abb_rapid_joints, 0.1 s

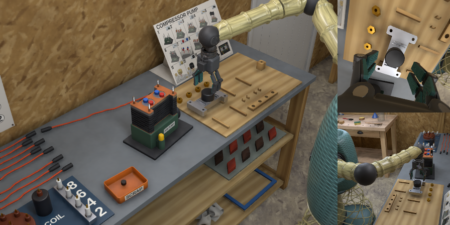R joints 120 49 64 109 -73 -81 -22, 701 -227 122, 0 0 -100, -97 23 0, 84. Torso joints 503. Camera 92 1217 1197, 38 -69 -62, -88 -48 -1
MoveAbsJ [119.7,48.9,63.6,109.1,-72.7,-81.2,-22.2], vmax, fine, tool0;
g_MoveTo 84.2;
Set_torso [502.6];

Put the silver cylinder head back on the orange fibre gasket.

MoveAbsJ [119.5,49.6,62.7,109.7,-73.6,-80.4,-19.0], vmax, fine, tool0;
g_MoveTo 84.7;
